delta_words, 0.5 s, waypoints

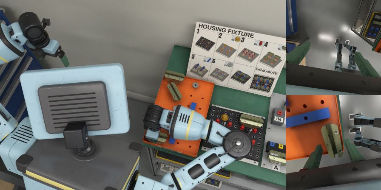R -40 1203 411, 0 100 0, -28 0 -96, 57. L -438 933 644, 0 100 0, 94 0 -35, 110. Base. Camera 1294, -7 89 45, 100 8 0

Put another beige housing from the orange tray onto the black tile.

R right 2 down 30 close 4 L left 1 B499500500
